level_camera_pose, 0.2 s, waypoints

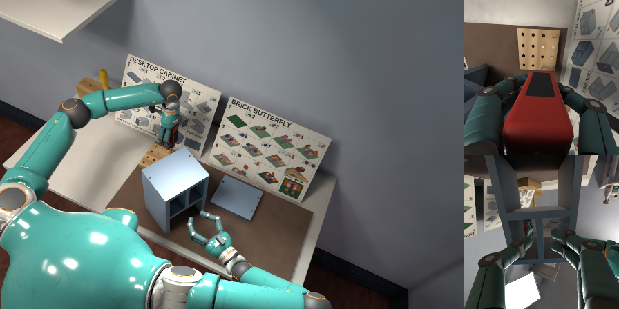R 36 1120 539, -64 1 77, -77 0 -64, 30, tips 0 -24 145, 12 22 146, -12 23 146. L -82 1091 848, 0 100 -2, 41 2 91, 35, tips 0 25 145, 12 -27 146, -12 -27 146. Base. Camera 1284, 11 80 58, 99 -13 0
R509780385436501577423500436030t500500500i500500500m500500500 L479773462500600498541502591035t500500500i500500500m500500500 B500500500

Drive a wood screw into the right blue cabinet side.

L480774462500600498541502591021t500466484i500531488m500531488
